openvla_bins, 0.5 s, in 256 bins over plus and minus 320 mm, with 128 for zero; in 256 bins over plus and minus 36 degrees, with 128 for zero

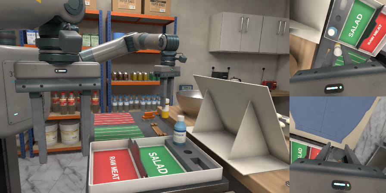R -150 103 362, -3 98 19, -91 6 -42, 61. L 94 30 856, -3 98 19, -71 12 -69, 31. Base. Camera 387, 3 -98 -18

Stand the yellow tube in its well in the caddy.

128 128 128 128 128 128 121 145 148 93 128 128 128 53 128 128 128
